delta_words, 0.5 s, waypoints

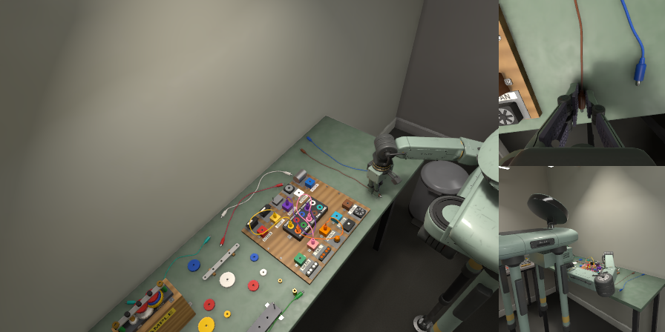R 359 1108 821, 0 100 -1, 80 1 60, 12. Base. Camera 1129, -10 73 67, 99 14 0

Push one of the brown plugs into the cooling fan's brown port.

R left 5 up 128 away 1 tipaway 11 cw 25 tipleft 4 close 2 B500500500
